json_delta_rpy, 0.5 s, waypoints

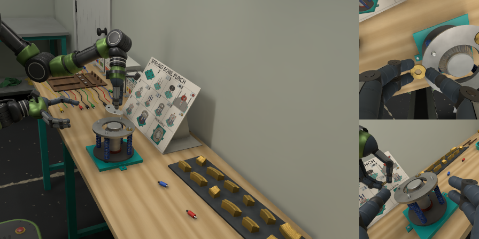R 343 -225 186, 85 -53 -7, -52 -79 -33, 86, tips 0 -52 146, 12 51 146, -12 51 147. L 528 -198 185, 1 2 -100, -41 -91 -2, 15, tips 0 17 145, 12 -15 146, -12 -15 146. Base. Camera 64 -1441 783, 46 77 -44, 87 -48 9

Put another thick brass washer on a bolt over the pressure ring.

{"right": {"position": {"x": 0.1, "y": 0.4, "z": 0.1}, "thumb": {"thumb_x": 0.0, "thumb_y": -0.2, "thumb_z": 0.0}, "index": {"index_x": 0.0, "index_y": 0.3, "index_z": 0.0}, "middle": {"middle_x": 0.0, "middle_y": 0.0, "middle_z": -0.6}}, "left": {"position": {"x": -4.2, "y": -27.7, "z": -9.7}, "rotation": {"roll": -0.6, "pitch": 0.0, "yaw": -4.9}, "grip": 0.00, "thumb": {"thumb_x": 0.0, "thumb_y": -6.4, "thumb_z": -2.1}, "index": {"index_x": 0.0, "index_y": 5.8, "index_z": -2.0}, "middle": {"middle_x": 0.0, "middle_y": 5.2, "middle_z": -1.8}}}
